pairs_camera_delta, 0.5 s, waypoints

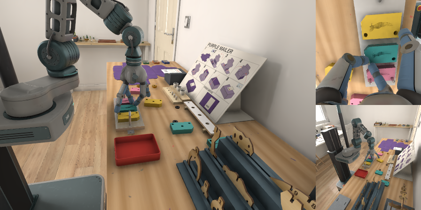R -101 -17 753, -5 89 46, -82 -30 49, 4, tips 0 -11 157, 98 0 156, 0 12 158, -98 0 156. Base. Camera 1186, 5 -89 -46

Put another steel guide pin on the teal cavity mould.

position x=+35 y=-45 z=+11 grip=+8 thumb thumb_x=+0 thumb_y=-4 thumb_z=+0 index index_x=+15 index_y=+0 index_z=-8 middle middle_x=+0 middle_y=+4 middle_z=+0 ring ring_x=-15 ring_y=+0 ring_z=-9 | base forward=+0 left=+0 turn_left=+0.0
